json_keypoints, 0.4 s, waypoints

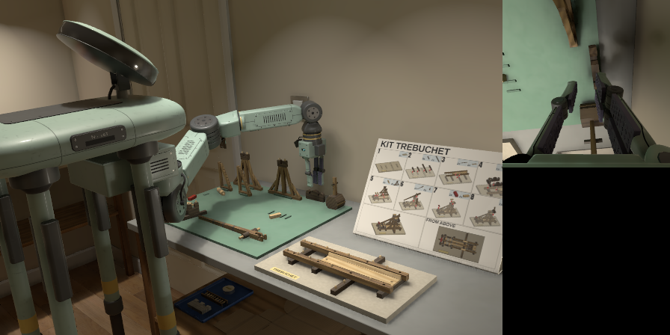R 823 -44 910, -1 0 -100, 99 -14 -1, 26. Base. Camera -460 -1110 1454, 65 71 -28, 71 -69 -8
{"arm": {"points": [823.3, -43.8, 1029.7, 799.7, -40.9, 909.9, 845.4, -47.5, 909.6]}, "base": [0.0, 0.0, 0.000]}

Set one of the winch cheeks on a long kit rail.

{"arm": {"points": [842.4, -31.1, 1026.7, 819.1, -31.0, 906.8, 865.3, -30.8, 906.7]}, "base": [0.0, -0.1, 0.000]}
